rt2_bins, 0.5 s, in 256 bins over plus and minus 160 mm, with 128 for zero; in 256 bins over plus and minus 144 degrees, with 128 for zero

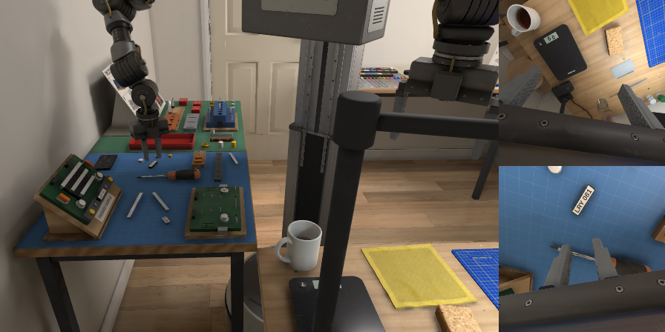R 326 -390 66, 0 0 -100, -93 36 0, 30. L 398 412 363, 0 0 -100, 0 100 0, 110. Camera 998 479 590, -72 -51 -47, -59 81 2

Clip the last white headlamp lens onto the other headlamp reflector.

0 111 59 113 128 128 128 184 128 128 128 128 128 128 0
